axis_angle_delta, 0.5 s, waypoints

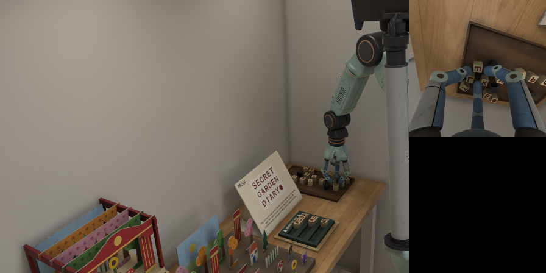R 436 1 54, 0 0 -100, 97 26 0, 28, tips 0 -22 146, 19 11 147, -19 11 146. Base. Camera -822 1017 943, 86 -33 -39, -40 -91 -10

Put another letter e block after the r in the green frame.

position: 0.0 0.0 -2.6; rotation: -0.01 0.04 -1.00 1.3; thumb: 0.0 -0.1 0.0; index: 0.0 0.0 0.0; middle: 0.0 0.0 0.0
